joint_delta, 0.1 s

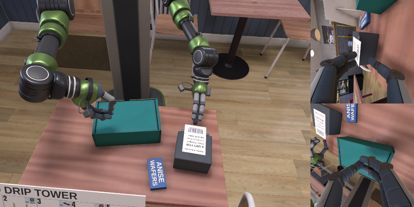R joints -1 28 62 65 -102 84, 594 -61 170, -10 41 -91, 21 -88 -42, 0, tips 0 -6 144, 12 3 146, -12 3 146. L joints 14 -8 87 20 -52 -38, 568 246 78, 91 -26 -31, -30 8 -95, 25, tips 0 22 146, 12 -21 146, -12 -21 147. Torso joints 735. Base. Camera 1074 34 742, -66 8 -74, 9 100 2

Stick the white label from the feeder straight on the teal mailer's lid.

R500500500500500500501t500500500i500499500m500499500 L497503497498500505501t500500500i500500500m500500500 B500500500
